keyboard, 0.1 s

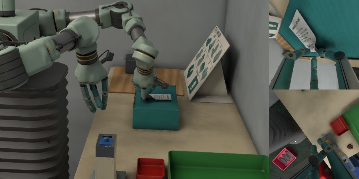R -98 493 1247, 15 96 24, 39 16 -91, 30, tips 0 34 130, 12 13 155, -16 8 155. L 58 599 1646, 3 81 59, -8 59 -81, 26, tips 0 22 147, 18 -11 147, -18 -11 147. Base. Camera 707, 1 34 94, 100 -3 0

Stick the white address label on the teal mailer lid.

L> f2 w1 k4 z2
